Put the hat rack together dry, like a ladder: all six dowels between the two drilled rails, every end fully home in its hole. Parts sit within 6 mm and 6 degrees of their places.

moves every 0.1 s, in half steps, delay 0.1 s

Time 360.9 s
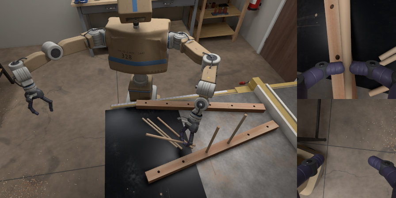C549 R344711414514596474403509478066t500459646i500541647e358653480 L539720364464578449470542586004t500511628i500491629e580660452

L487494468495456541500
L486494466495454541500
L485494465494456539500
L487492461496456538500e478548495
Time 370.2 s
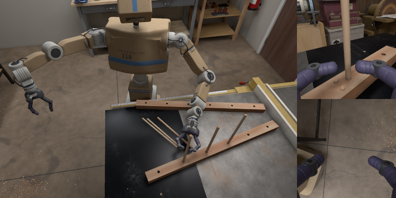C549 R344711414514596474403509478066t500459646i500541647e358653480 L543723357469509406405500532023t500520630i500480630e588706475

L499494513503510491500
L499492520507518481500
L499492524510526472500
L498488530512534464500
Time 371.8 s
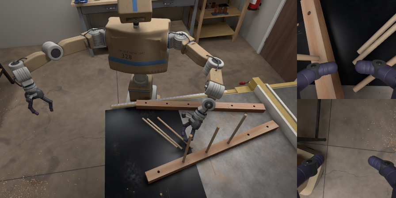C549 R344711413514596474403509478066t500459646i500541647e358653480 L542724375452579461490539592023t500520630i500480630e584666455

L500518519513540454500e371448454
L501518521511542457500e378462469
L504514521507544460500
L505520526506544461500
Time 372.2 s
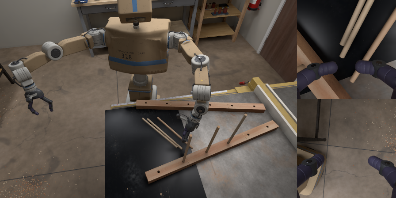C549 R344711413514596474403509478066t500459646i500541647e358653480 L542729379474595483533525591023t500520630i500480630e562656446

L505524530506546461500
L505524530504542466500
L503520527504536473500
L503514524503526479500
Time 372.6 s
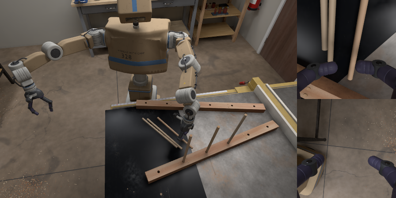C549 R344711413514596474403509478066t500459646i500541647e358653480 L544734383496600491564509576023t500520630i500480630e550655445

L502508518503516486500
L503504512501508494500
hold
L503498508500500500500
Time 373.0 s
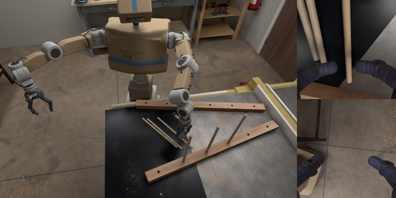C549 R344711414514596474403509478066t500459646i500541647e358653480 L544736386505600493575500566023t500520630i500480630e547655445

hold
hold
hold
hold
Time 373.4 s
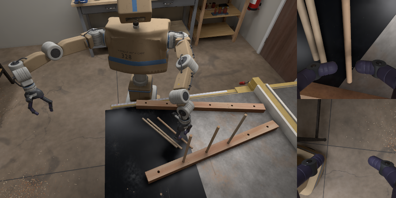C549 R344711414514596474403509478066t500459646i500541647e358653480 L544736386505600493575500566023t500520630i500480630e547655445

L504500509
L505500511
hold
hold
hold
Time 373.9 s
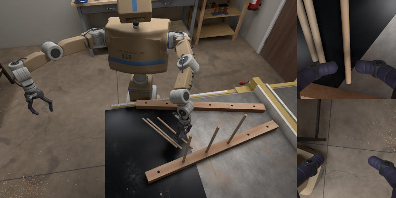C549 R344711414514596474403509478066t500459646i500541647e358653480 L544736386505600493575500566023t500520630i500480630e549655445

L505512508500498500500
L506524510
L509536511500496500500
L508538509
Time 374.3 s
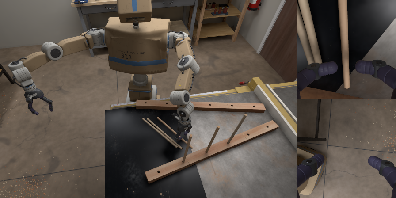C549 R344711414514596474403509478066t500459646i500541647e358653480 L545740387506600494574500567023t500520630i500480630e549656445

L505534508
L505524508
L509512513
L514502517
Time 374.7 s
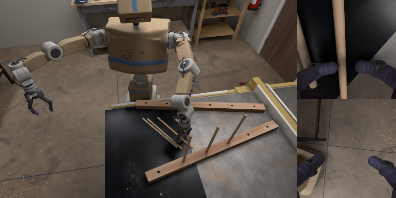C549 R344711413514596474403509478066t500459646i500541647e358653480 L546747387506600494574500568023t500520630i500480630e550661444

L521498522
L524498527
L523496525500498500500
L517496520
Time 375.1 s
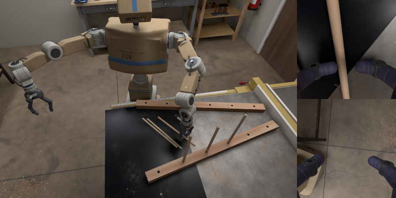C549 R344711414514596474403509478066t500459646i500541647e358653480 L549747391506600493574500568023t500520630i500480630e559659445

L510496512500500500500
hold
hold
hold
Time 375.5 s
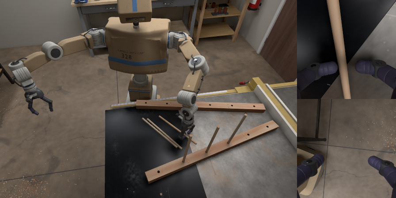C549 R344711414514596474403509478066t500459646i500541647e358653480 L551747393506600493573500568023t500520630i500480630e563658446

hold
hold
L501498502
hold
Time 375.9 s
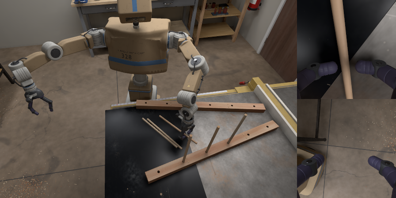C549 R344711414514596474403509478066t500459646i500541647e358653480 L551747393506600494573500568023t500520630i500480630e563658446

hold
hold
L502498503500496500500
L500498504500492500500t500495500i500505500
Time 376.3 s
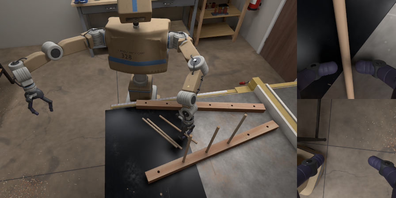C549 R344711414514596474403509478066t500459646i500541647e358653480 L551747392506600494573500568023t500520630i500480630e562658446

L500500504500490500500
L500502504500492500500
L500502504500494500500t500497500i500505500
Li500505500
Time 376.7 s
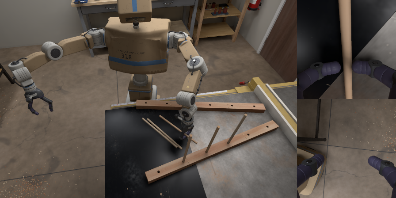C549 R344711414514596474403509478066t500459646i500541647e358653480 L551747392506600494569500572014t500515630i500484630e561659446

Lt500497500
L502498503t500497500i500502500
Lt500495496i500510494
L502496503t500488491i500520486
Lt500483487i500527478
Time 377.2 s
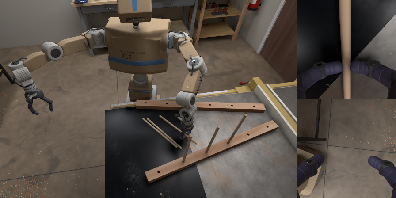C549 R344711414514596474403509478066t500459646i500541647e358653480 L551747392507600494568500573009t500513630i500488631e561659446

L500494504i500525480
Lt500483489i500527480
L503496505
hold
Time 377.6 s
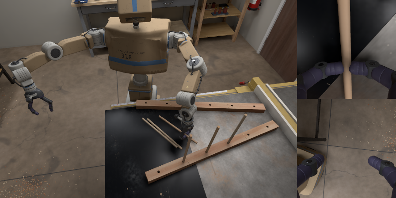C549 R344711414514596474403509478066t500459646i500541647e358653480 L551747392507600494568500573005t500511628i500490629e561659446

hold
hold
hold
Le490492499
L500498504
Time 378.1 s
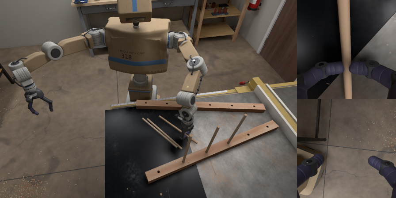C549 R344711414514596474403509478066t500459646i500541647e358653480 L551747392507600494568500573004t500511629i500490630e561659446

L500494504
L500488504498500501500
L503478505
L506464506
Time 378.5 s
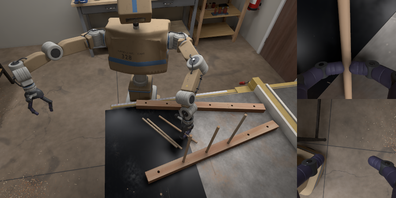C549 R344711413514596474403509478066t500459646i500541647e358653480 L551746392506600494568500573004t500511629i500490630e561657446

L516452511502500503500
L532446517503500508500
L559446526503496515500
L581456534503490524500e588476536
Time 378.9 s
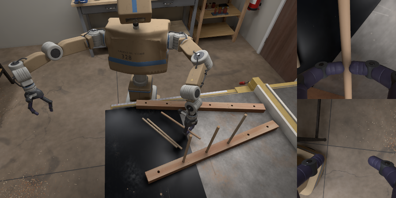C549 R344711413514596474403509478066t500459646i500541647e358653480 L555736394503600494568502573004t500511629i500490630e566651448

L599466539500484533500e606488551
L599474539495478541500e612506564
L589482535493474548500e604524569
L578486529489470550500e585530569
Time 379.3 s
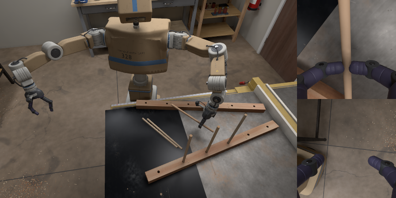C549 R344711414514596475403509478066t500459646i500541647e358653480 L574729401478597491555520581004t500511629i500490630e589648460

L569490522489466550500
L558492520489466550500
L554494518490464551500
L550496515491466553500
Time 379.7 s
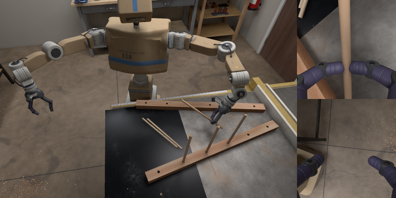C549 R344711414514596474403509478066t500459646i500541647e358653480 L587727405449582475523541588004t500511629i500490630e606655475

L548496512493466552500
L544496510494466549500
L540496507495468548500
L539496508497470547500
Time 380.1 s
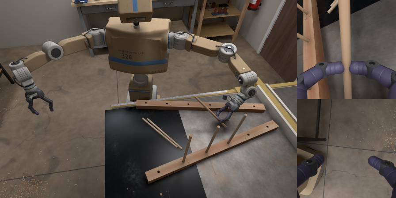C549 R345711414514596474403509478066t500459646i500541647e358653480 L596727406431558457484546587004t500511629i500490630e612664484

L534496504498472542500
L533496503500472540500
L532496501500472540500e501552523
L534496497502470544500
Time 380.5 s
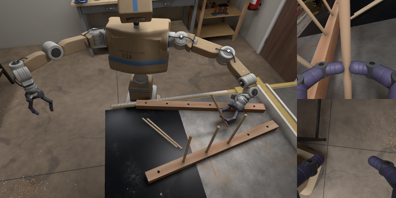C549 R345710414514596474403509478066t500459646i500541647e358653480 L603726406427539444458539582004t500511629i500490630e614674491

L539496494506466546500i500527478
L541496490510462546500
L543492482512460545500
L543488475516458540500
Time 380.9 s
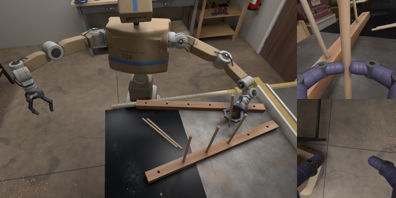C549 R345711414514596474403509478066t500459646i500541647e358653480 L613725404435518426427513567004t500511629i500490630e613684494

L542484466521458532500
L540480462526458522500
L537478457528458510500
L534476457530460502500
